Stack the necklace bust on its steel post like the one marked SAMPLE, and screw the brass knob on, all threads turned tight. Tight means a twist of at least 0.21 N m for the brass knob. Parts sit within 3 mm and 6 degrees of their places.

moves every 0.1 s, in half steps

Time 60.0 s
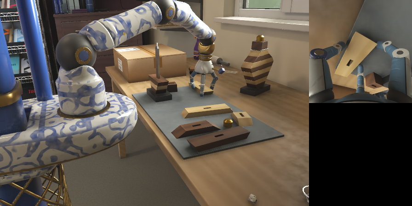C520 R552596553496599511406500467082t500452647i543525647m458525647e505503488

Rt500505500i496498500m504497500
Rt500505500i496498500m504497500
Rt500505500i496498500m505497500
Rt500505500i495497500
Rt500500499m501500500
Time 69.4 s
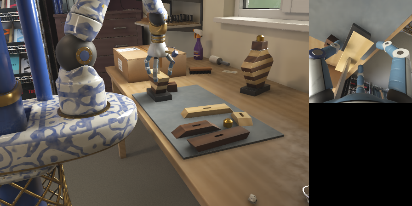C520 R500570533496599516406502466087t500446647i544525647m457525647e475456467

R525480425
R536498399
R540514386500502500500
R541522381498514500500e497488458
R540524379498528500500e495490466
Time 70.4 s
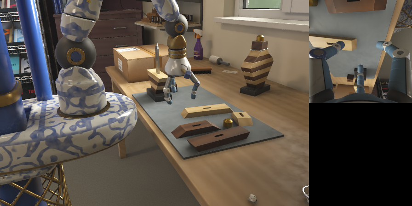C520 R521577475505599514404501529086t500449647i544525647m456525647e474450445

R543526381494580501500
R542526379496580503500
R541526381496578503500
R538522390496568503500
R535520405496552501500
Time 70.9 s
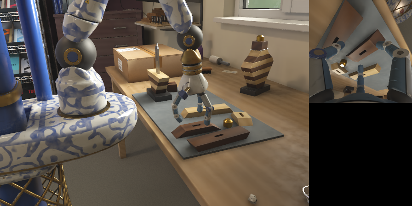C520 R532584443509599507446499584086t500449647i544525647m456525647e482453439

R526516429496530501500e529516490
R517510454498514500500e519512494
R508504478
R503502493
hold
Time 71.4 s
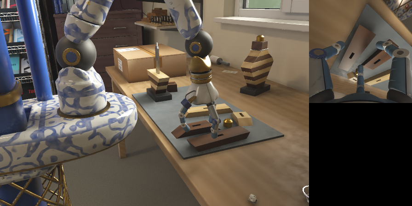C520 R536586431510599505459500591086t500449647i544525647m456525647e487456437

hold
hold
hold
hold
R502512502
R503528504500498500500
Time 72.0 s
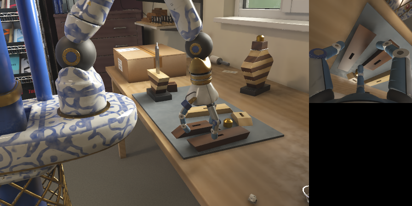C520 R536588432510599504459500591086t500449647i544525647m456525647e488456437

R501536504
R500536502
R500530500
R500520500
R500510500
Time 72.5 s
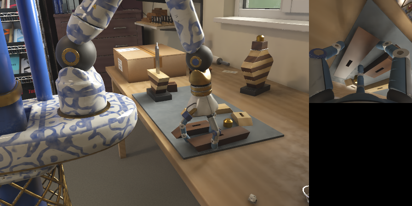C520 R537596432510599504458500591086t500449647i544525647m456525647e494461435

hold
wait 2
Rt500505500i496498500m504497500
hold
Rt500505500i496498500
Rt500505500i496497500m504498500
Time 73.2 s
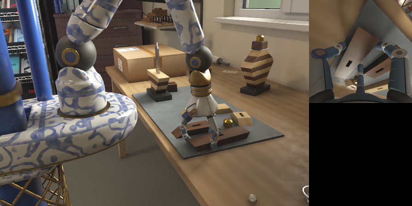C520 R537596432510599504458500591077t500453647i540524647m460523647e495461435

Rt500505500i496497500m505498500
Rt500505500i496497500m505498500
Rt500505500i495498500m505497500
Rt500500499i495498500m504497500
Rt500499500i496497500m500499500
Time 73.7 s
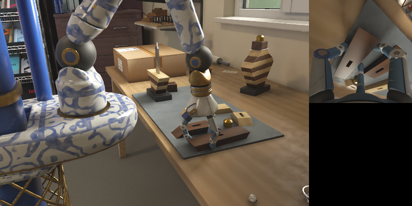C520 R537596432510599504458500591067t500457647i535521647m465521647e495461435

Ri496497500
Ri496496500
Ri496497500
Ri499499500
Rt500508499i493495498m509495498
Rt500515497i485491495m517490495
Rt500519495i479487491m522487492
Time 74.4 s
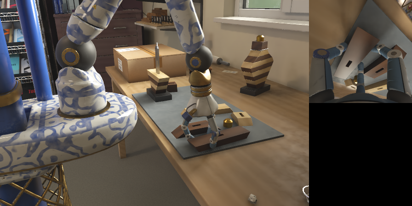C520 R537596432510599504458500591059t500457647i528518646m470519646e495461435

R500490500t500519495i483487493m515488494
R500476500t500522494i488486494m511487495
R497454505t500521495i494486496m506487497
R494434511500496500500i490487495m511489495
R487418527500486500500
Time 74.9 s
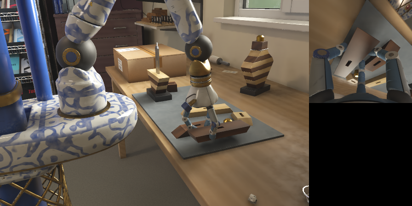C520 R536587433510599505457500590048t500457647i519517644m479517644e487456437

R478412552502476498500
R470410572502468498500
R466414581502462498500i492487495m507489496
R465418585502458500500
R463420585504456499500
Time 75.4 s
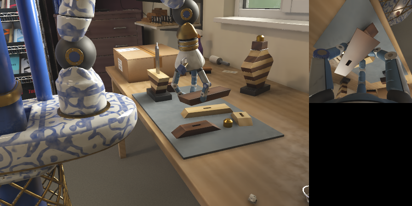C520 R528564452510599508432501574046t500457647i517518643m481517644e463446440

R463420585504456499500
R463420587504456499500i493486495m506488496
R465420589504456499500
R463420589504456499500
R462424592504458501500
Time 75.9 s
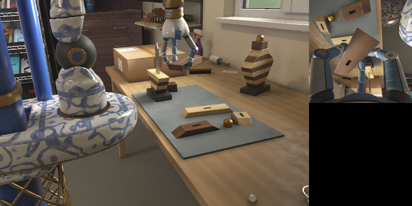C520 R517542475507599513409501541046t500457647i517518643m481517644e446444438

R461432596506456501500i494485496m506487496
R460442600506456501500
R456450605504456501500
R453462610504456501500
R452474612506456501500
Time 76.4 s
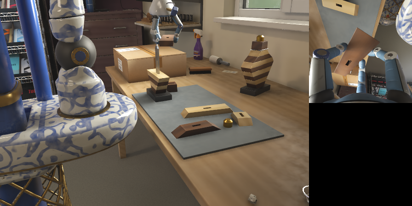C520 R505528502501599517400500502046t500457647i517517644m481517644e446444440

R452484614506458501500i494484495m505487496
R452496614506460501500
R454506612504464501500
R454510605504474501500
R463512587504484501500
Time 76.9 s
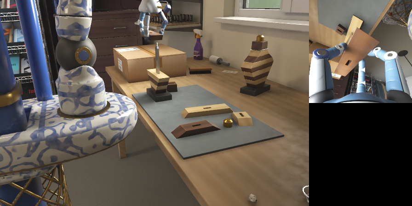C520 R492527531494598519405500469046t500457647i517517644m481516644e456446451

R474510561
R485506536502498502500
hold
Ri495484495m504487496
hold
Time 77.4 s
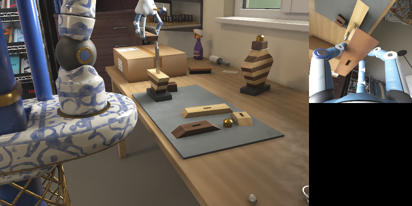C520 R488528540493598519406500466046t500456647i517517644m481516644e460448456

R500498500502500500500
hold
hold
hold
R513502493500500498500
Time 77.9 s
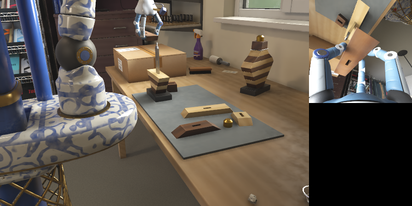C520 R488528540493598520406500466046t500456647i517516644m481516644e460448456

R528504486499500494500i496483495m504487496
R541508479496500493500
R544508477496500491500
R539508480496500493500
R526504486497500495500
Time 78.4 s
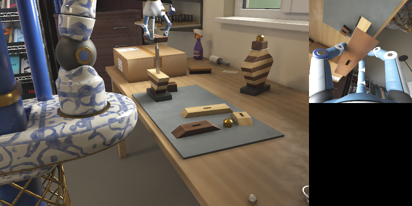C520 R498531535500599517406505466046t500456647i518516644m481516644e461448455

R513502493
Ri497484495m503487496
hold
hold
R500506500
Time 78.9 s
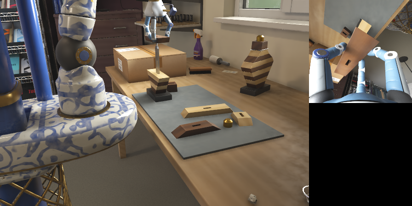C520 R499531534501599516406506466046t500456647i518516643m481515644e461448455

R500514500498498498500i497484496m502487497
R498518500
R498520500498500500500
R500520498
R502518498
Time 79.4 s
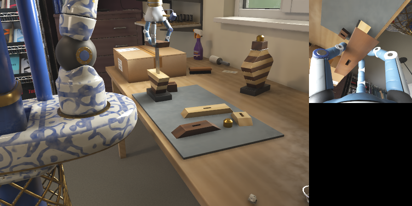C520 R499536534501599514406505465046t500456647i518516643m481515644e463449457

R500516500
R500516500
hold
Ri497484496m500487497
hold
hold
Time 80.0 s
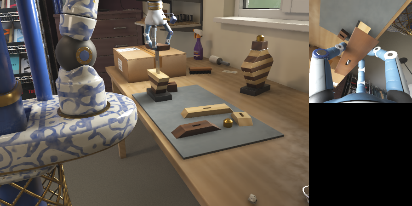C520 R499539534501599514406505466046t500455647i518515643m481515644e464449458

hold
R498512500
R498526500
R500540500502500502500
R500548500504500501500
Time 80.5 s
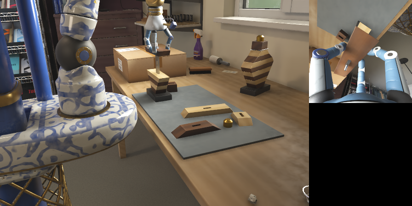C520 R499545534500599515406505466046t500455647i518515644m481515643e465450459

R500554500506500501500m499487498
R498554498509500502500e511506512
R498556498
R500556498504500501500
R500554500
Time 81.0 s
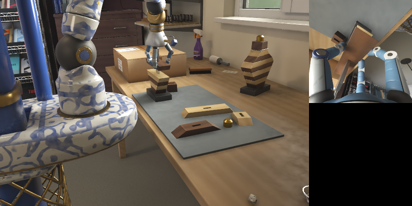C520 R499561534499598520406506466046t500455647i518515643m480515644e469452462

R500546500
R500534500
R500522500
R498512500
hold
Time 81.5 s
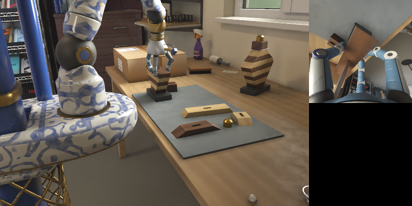C520 R499568534499598520406506466046t500455647i518515643m480514644e472454465

hold
R500500500
Rt500518496i496492498m502494498
Rt500506499i500496499m500497499
Rt500499500i501500500m499500500
Rt500499500i502500500m499500500
Rt500499500i502500500m498501500
Rt500499500i503501500m497501500
Rt500495500i509503501m491503501
Rt500489499i524510502m480509502
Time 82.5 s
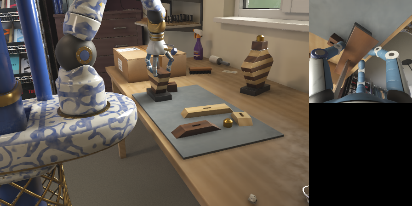C520 R499568534499598520406506466054t500451647i521517643m477517644e472454465

Ri522509503m480509503
Rt500496500
Rt500502500i507502501m492503501
Rt500504500
R500496498t500505500i502500500
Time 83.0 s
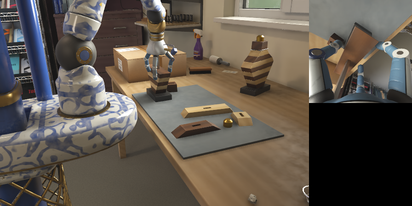C520 R499568534499598520406506466088t500444647i543525647m457525647e472454465

R501482494t500505500
R507466486
R526456468498510500500
R543456450498526500500
R557474439496552501500
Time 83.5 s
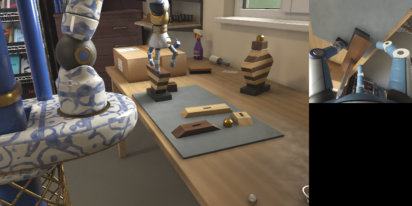C520 R504559527501598519403506475086t500449647i544526647m456525647e469451459

R564494434495576503500
R564518436493586504500
R561536438495588503500
R557550441495588503500
R554556444495588503500
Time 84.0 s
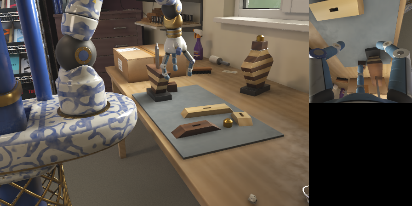C520 R521565510509599511413502549086t500449647i544526647m456525647e471451459

R552560446497588505500e530524537
R551560449497586505500
R549562451497580505500
R546558454498568502500
R535546462500544500500
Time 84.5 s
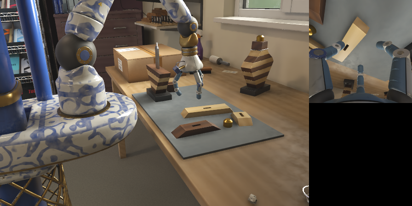C520 R535581496508600502470500595086t500449647i544526647m456525647e481459468

R523530475500520500500
R512516487
hold
hold
hold
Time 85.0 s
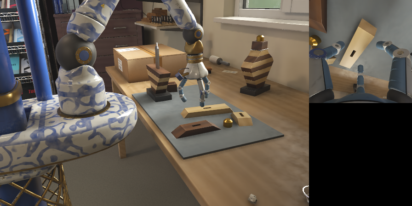C520 R538586493509600502478500598086t500449647i544526647m456525647e485462469

hold
hold
hold
R498514500
R496528503
R498536502
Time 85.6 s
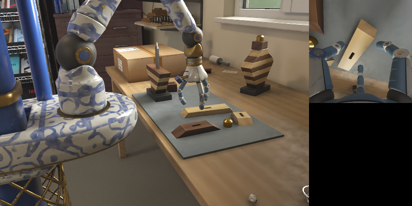C520 R538590493508600502478500598086t500449647i544526647m456525647e486463470

R500538500
R500532498
R500522500
hold
R500502500
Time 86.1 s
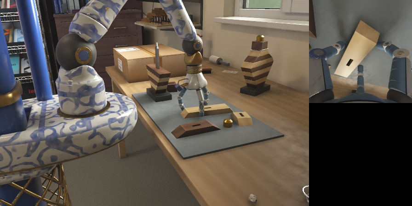C520 R538596493509600502478500598086t500449647i544526647m456525647e490467472

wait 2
Rt500503500i498498500m502499500
Rt500505500i496497500m504498500
Rt500505500
Rt500505500i496498500m504497500
Rt500505500i496498500m504497500
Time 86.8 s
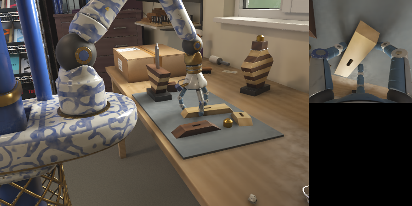C520 R538596493509600502478500598075t500455647i540523647m460523647e490467472

Rt500505500i496498500m504497500
Rt500505500i496498500m505498500
Rt500499500i496498500m505498500
Ri496497500m505497500
Ri496497500m499500500
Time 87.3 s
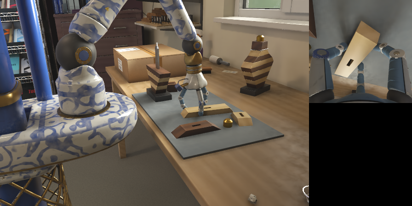C520 R538596493509600502478500598067t500456647i535521647m466520647e490467472

Ri496497500
Ri496497500
Ri496497500
Rt500507499i493496498m509495498
Rt500514497i487492495m517490495
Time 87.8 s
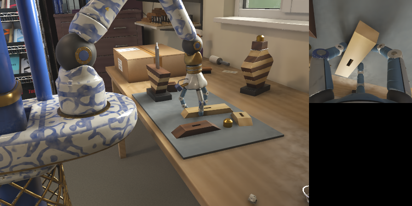C520 R538596493509600502478500598062t500456647i530519646m467520646e490467472

Rt500520495i481488492m523487492
R500498500i485488493m516488494
R500484500t500522495i488486495m510487496
R500466500t500520495i493486496m505487497
R496444503m504486497
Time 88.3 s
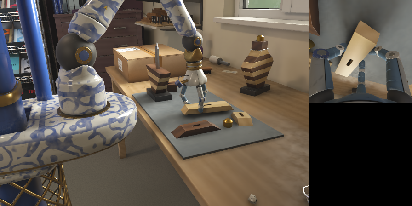C520 R538591493509600502478500598049t500457646i521517644m478517644e488465471

R491426508i495485496
R477410519i489489495m511489495
R466400532
R458396541
R454400544500494500500
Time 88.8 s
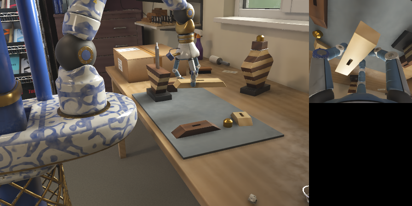C520 R530566501509600502478500598047t500457646i518518643m481517644e473454464

R454406542500476500500i493487496m507488495
R455414540500454498500
R459422537502440498500
R463428536502436498500
R462434534502434500500i495486496
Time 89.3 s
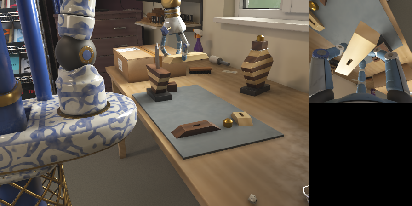C520 R518544511509599507436501577046t500457646i518517643m481517644e461448455

R461438537504432499500
R459440539504432499500
R454444542504434499500m506487496
R451452547504434499500
R447460550504432499500
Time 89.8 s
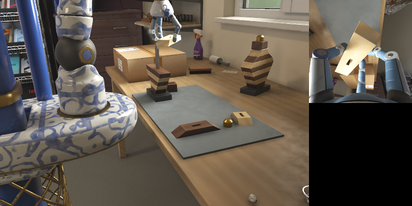C520 R505530522504599514403500524046t500457646i518517643m481517644e456446451

R443470551504432501500
R442480553504434501500i495485495m505486495
R440494555504440501500
R440506555504448501500
R452508545502466502500e499506525
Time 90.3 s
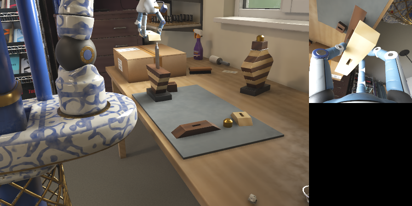C520 R489527537495599516405500470046t500456646i518516643m481516644e457447455

R467508529502484502500i496485496m504487496
R483504516
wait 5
Ri497485496m503487496
hold
hold
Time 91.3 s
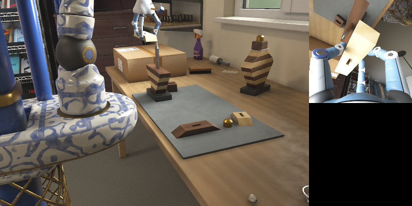C520 R486528540494598517406500466046t500456647i518516643m481516644e456447458

R515502495497500496500
R531506492497500495500
R544508487494500493500
R548510486494500491500i498485497m502487497
R543508489494500491500
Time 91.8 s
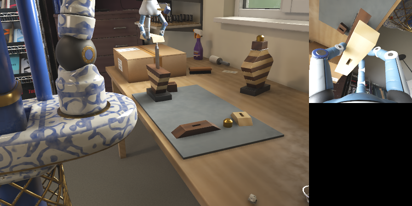C520 R495530537499599513406503466046t500456647i518516643m481516644e458448460

R529504492496500493500
R515502495
hold
hold
hold
R500506500498500500500
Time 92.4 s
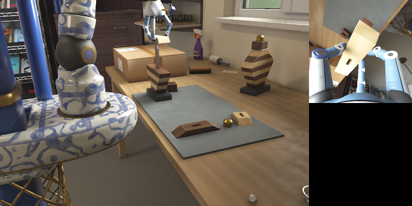C520 R499531536502599511406506466046t500456647i519516644m481516644e459449460

R500514500i499484496m501486497
R498518500
R498518498
R500520498
R502520500
